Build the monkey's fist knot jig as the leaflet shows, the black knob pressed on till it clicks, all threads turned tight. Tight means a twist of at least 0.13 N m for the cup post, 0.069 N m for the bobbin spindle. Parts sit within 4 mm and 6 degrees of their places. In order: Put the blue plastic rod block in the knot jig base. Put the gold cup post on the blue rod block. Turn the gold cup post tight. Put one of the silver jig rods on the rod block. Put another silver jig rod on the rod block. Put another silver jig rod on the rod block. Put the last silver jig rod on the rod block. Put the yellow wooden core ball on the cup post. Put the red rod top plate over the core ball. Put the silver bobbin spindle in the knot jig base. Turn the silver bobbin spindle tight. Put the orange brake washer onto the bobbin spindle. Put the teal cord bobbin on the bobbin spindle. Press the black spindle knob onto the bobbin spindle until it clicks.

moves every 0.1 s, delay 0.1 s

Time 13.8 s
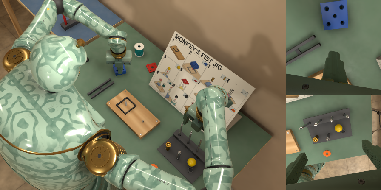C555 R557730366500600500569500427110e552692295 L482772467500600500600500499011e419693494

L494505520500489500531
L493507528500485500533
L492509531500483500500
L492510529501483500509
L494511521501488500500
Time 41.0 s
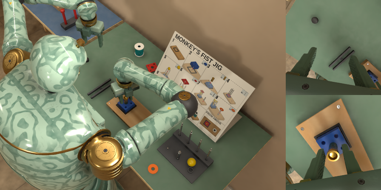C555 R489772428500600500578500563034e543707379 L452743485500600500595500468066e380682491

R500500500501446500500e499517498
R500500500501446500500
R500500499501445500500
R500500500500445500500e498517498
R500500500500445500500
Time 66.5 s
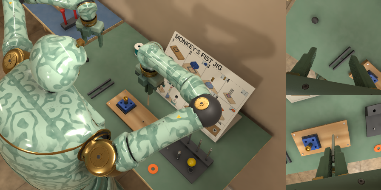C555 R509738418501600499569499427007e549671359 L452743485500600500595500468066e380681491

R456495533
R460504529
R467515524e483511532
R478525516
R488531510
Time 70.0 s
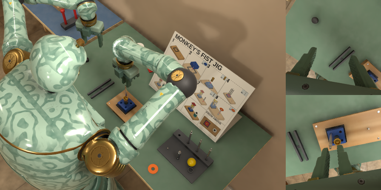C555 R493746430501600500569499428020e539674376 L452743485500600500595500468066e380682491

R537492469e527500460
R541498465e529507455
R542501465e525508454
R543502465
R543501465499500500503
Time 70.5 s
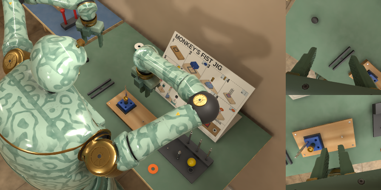C555 R514744414501600500569500428020e553676353 L452743485500600500595500468066e380682491

R543500464
R542501464
R542501465
R543501465
R543501464
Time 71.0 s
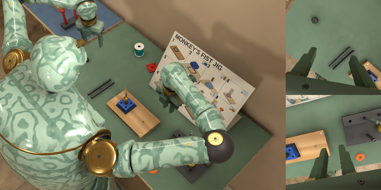C555 R538744396500600500569500428023e558682326 L452743485500600500595500468066e380682491

R542502465500500499503
R538507469
R531512474
R519515483
R509514492
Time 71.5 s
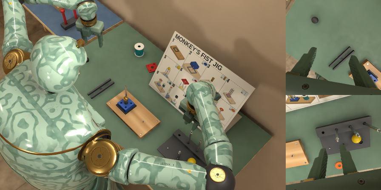C555 R555748382501600500569500428026e557689308 L453743485500600500595500468066e380682491

R503508498
hold
hold
hold
R500504500
R500510501499500500500
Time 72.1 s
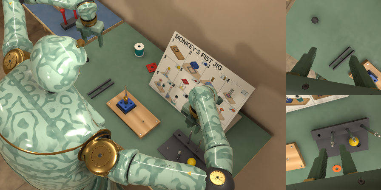C555 R556750381501600500569499428026e557691308 L452743485500600500595500468066e380682491

R500516500
R500521500
R500522500
R500520500
R500514499
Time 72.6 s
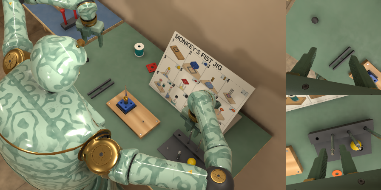C555 R557760382501600499569499428026e558695310 L452743485500600500595500468066e380682491

R500509499
hold
hold
hold
R499500500500500500474
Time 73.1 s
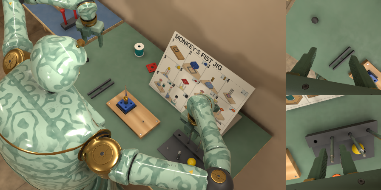C555 R557764381501600499569499428026e558696310 L452743485500600500595500468066e380682491

hold
hold
hold
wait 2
R500493500
R500486500
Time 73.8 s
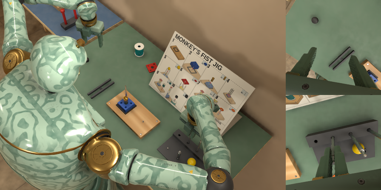C555 R556764382501600499569499428007e558696310 L452743485500600500595500468066e380682491

R499476500
R496468502
R487467509
R477470516
R467477523
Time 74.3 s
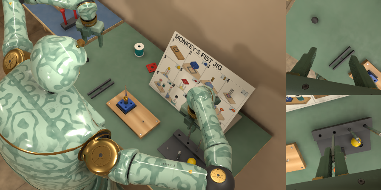C555 R553750384501600499569498428007e558688313 L452743485500600500595500468066e380682491

R460484527
R457487528
R456488529501500501500
R456488529
R456488529
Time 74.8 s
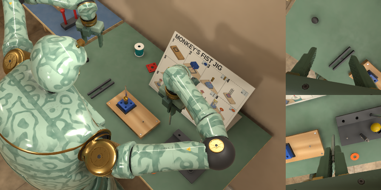C555 R531742398502600499569498427007e557678333 L452743485500600500595500468066e380682491

R455488530
R455488530
R456488529
R456487529
R455488530
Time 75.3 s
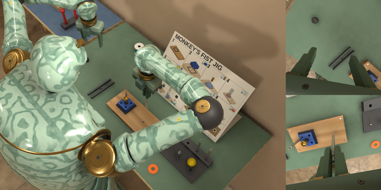C555 R507736413502600499569498428007e548668357 L452743485500600500595500468066e380682491

R456490529501500500500
R461497526
R467507522
R476520516
R486530510
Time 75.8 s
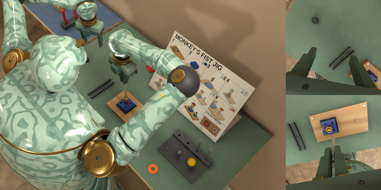C555 R486735425502600499569498428007e535665376 L452743485500600500595500468066e380682491

R493533506e502524515
R497532502
R499526500
R500517500
R500508500
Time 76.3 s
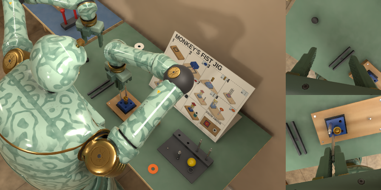C555 R483751427501600499569499428007e535675381 L452743485500600500595500468066e380682491

hold
hold
hold
R501503500
R501507500
R500508499
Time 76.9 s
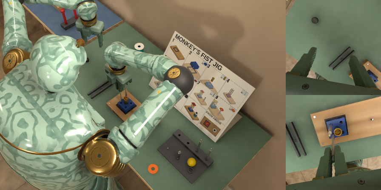C555 R483753428501600500569499428007e536676382 L452743485500600500595500468066e380682491

R500507499
R500507500
R500508500
R500512499
R500513499
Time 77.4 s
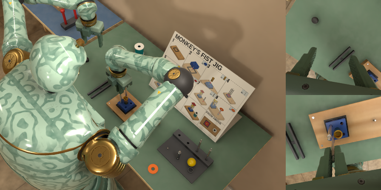C555 R483758428501600500569499428007e536679383 L452743485500600500595500468066e380682491

R500510499
R500506500
R500503500
hold
R501502499
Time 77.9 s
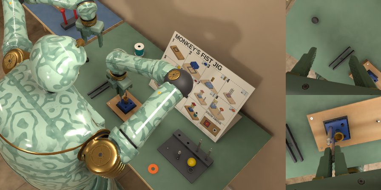C555 R483761428501600500569499428007e536681384 L452743485500600500595500468066e380682491

hold
R501502499499500500510
hold
hold
hold
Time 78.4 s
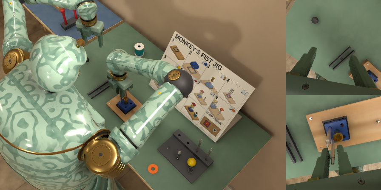C555 R484762428501600499569499428017e536682384 L453743485500600500595500468066e380682491

R499498500
R499492500
R500485500
R500475500
R501467498
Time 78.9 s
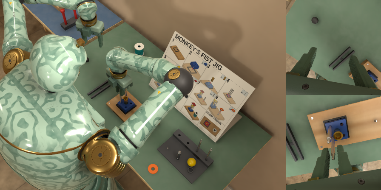C555 R484756428501600499569499428017e536677382 L452743485500600500595500468066e380682491

R509468493
R519473486500500500503
R530484477
R539493470
R544499467e531507452
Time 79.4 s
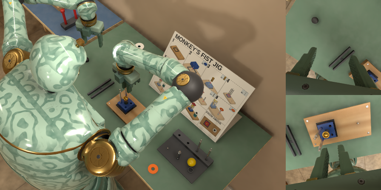C555 R496744419501600500569499428020e544670367 L452743485500600500595500468066e380682491

R545500467
R545501467
R545501466500500499503
R545501466
R545501466
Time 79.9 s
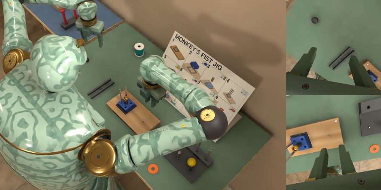C555 R521744402501600500569500428023e556676339 L452743485500600500595500468066e380682491

R545501466
R545501466
R545501467
R545501467499501500503
R545501466
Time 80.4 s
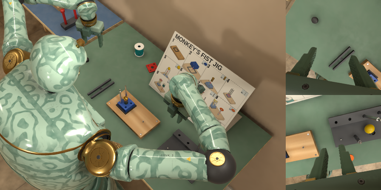C555 R545744385501600500569500427026e557684313 L452743485500600500595500468066e380682491

R544502467
R540507470500500499500
R533512474
R521515483
R510514492
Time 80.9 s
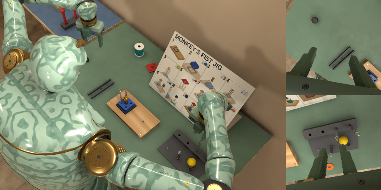C555 R564748372500600500569500427026e554691299 L453743485500600500595500468066e380682491

R504508498
R501503500
hold
hold
R500503501
R500508503499500499500
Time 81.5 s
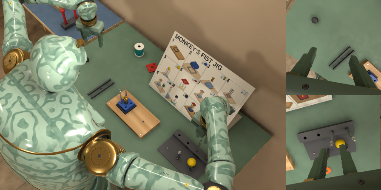C555 R565751371501600500569499427026e554692299 L452743485500600500595500468066e380682491

R501515502
R501520501
R500521500
R500519500
R500514500
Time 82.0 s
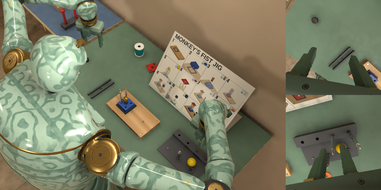C555 R565760372501600499569498427026e555695301 L453743485500600500595500468066e380682491

R500509499
R499504499
hold
R500500500
R500500500500500500474
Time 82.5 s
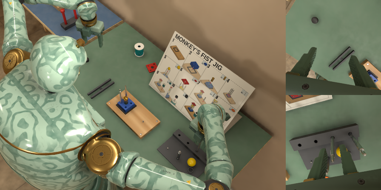C555 R565764372502600499569498427026e555696301 L452743485500600500595500468066e380682491

hold
hold
hold
hold
hold
R500493500
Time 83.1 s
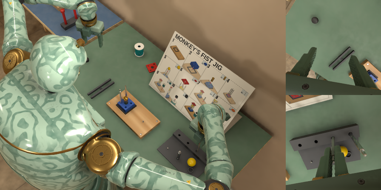C555 R565764373501600499569499427007e555696301 L452743485500600500595500468066e380682491

R500485500
R498475501
R495469504
R485471512
R474479521
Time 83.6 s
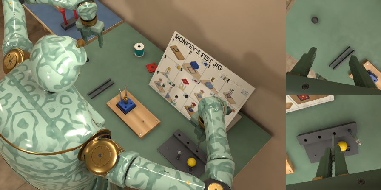C555 R562751375502600499568498427007e555692302 L452743485500600500595500468066e380682491

R465488529
R459494533
R457496535
R458497535e504483543
R458497535
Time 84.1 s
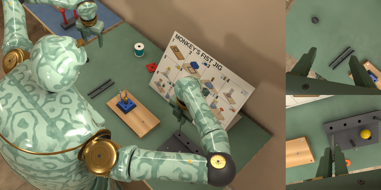C555 R541748391502600499569497427007e558684322 L452743485500600500595500468066e380681491

R457497535
R457497535
R457497535
R457497535
R457497535
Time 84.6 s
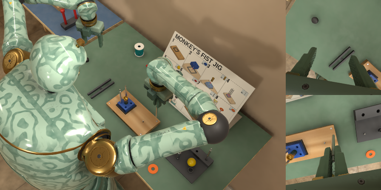C555 R518747409502600498569497427007e554676349 L452743485500600500595500468066e380681491

R457497536
R458499535
R462504531
R469509526
R481512516
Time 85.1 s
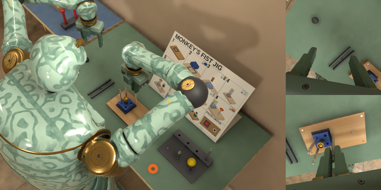C555 R497748425502600499569497427007e542674373 L452743485500600500595500468066e380681491

R492513507e498512510
R498508502
R499503500501500500500
R500500500
hold
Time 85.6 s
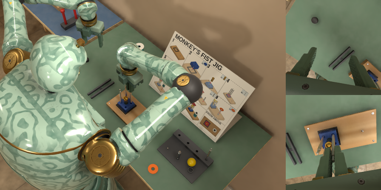C555 R494752427502600500569499427007e541677375 L452743485500600500595500468066e380681491

R500499500
hold
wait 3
R500502499
R499505499
R499507499
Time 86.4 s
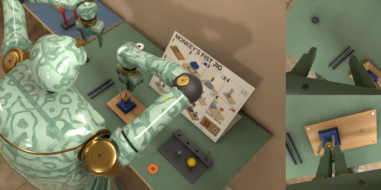C555 R495753427502600500569499427007e541678376 L452743485500600500595500468066e380681491

R500507499
R500508499
R500509500
R500511499
R500512500
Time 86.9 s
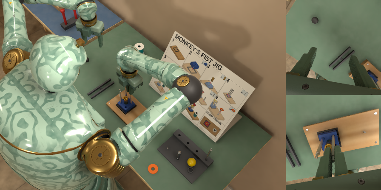C555 R494757427502600500569499427007e542681377 L452743485500600500595500468066e380681491

R500510499
R500507499
hold
hold
R501501500500500500510
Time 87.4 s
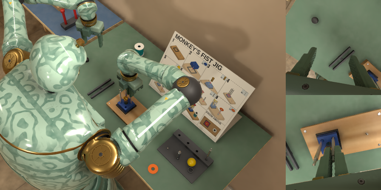C555 R494761427501600500569499427007e542683377 L452743485500600500595500468066e380681491

hold
hold
R499499499
R499498499
R500493499
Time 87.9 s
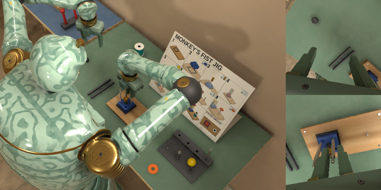C555 R494761427501600500569499427017e542683377 L452743485500600500595500468066e380681491

R500487500
R499477500
R500470499
R506468494
R513472488
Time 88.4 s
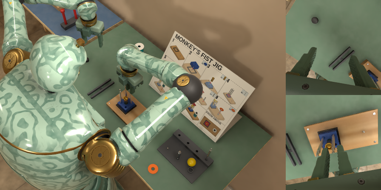C555 R495750427502600500569499427017e542675373 L452743485500600500595500468066e380681491

R524481479
R533491471500499500503
R538498467e524507455
R539500466e522509452
R539501465e518511452
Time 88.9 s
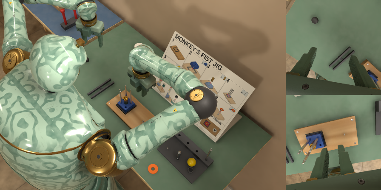C555 R511744414501600501569500428020e552674352 L452743485500600500595500468066e380682491

R540501465e514511451
R540501465
R540501465499500500503
R539501465
R539501465
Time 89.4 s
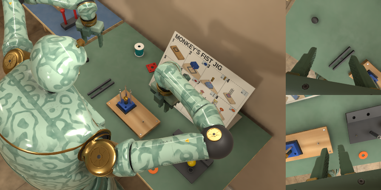C555 R533744396501600501569500428023e558681325 L452743485500600500595500468066e380682491

R540501465
R540502465
R540502465
R540501465500500499503
R540501465
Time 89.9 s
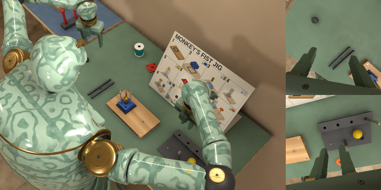C555 R554744378501600501569500428024e555688303 L452743485500600500595500468066e380682491

R539502466
R534507470
R528513475
R518515484
R508513493
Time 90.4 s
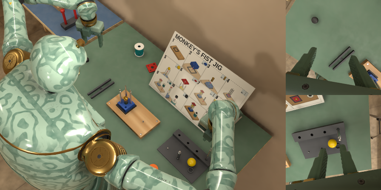C555 R572748364501600501569500428026e551695292 L452743485500600500595500468066e380682491

R502508498
hold
hold
hold
R501503501499500500500
R501508502
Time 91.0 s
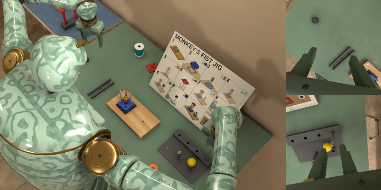C555 R573751363502600500569499428026e551695293 L452743485500600500595500468066e380682491

R501515502
R501519501
R500520500
R500519499
R500514499
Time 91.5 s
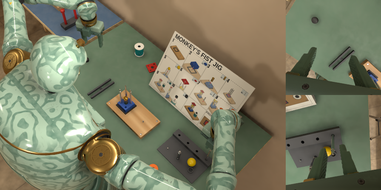C555 R574760364501600500570499428026e552698294 L452743485500600500595500468066e380682491

R500509499499501500500
R499504500
R499501500500500500500
hold
R500499499500500500474
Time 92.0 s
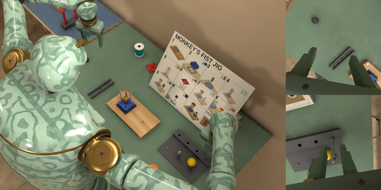C555 R574763364501600499569498428026e552698294 L452743485500600500595500468066e380682491

hold
hold
R500500500
hold
hold
R500493500
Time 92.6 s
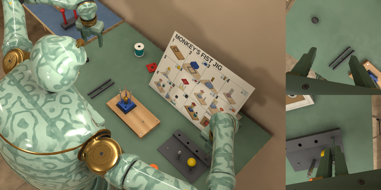C555 R574763364501600499569499428007e552698295 L452743485500600500595500468066e380682491

R499485500
R498475501
R495469504
R484472512e502487506 Le500500500
R471479521e504485512
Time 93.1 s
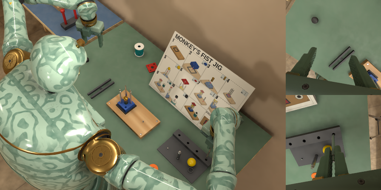C555 R572752365502600499569498427007e552694295 L452743485500600500595500468066e380682491

R462488528
R457494531
R456497533501500501500
R455498533
R454498533
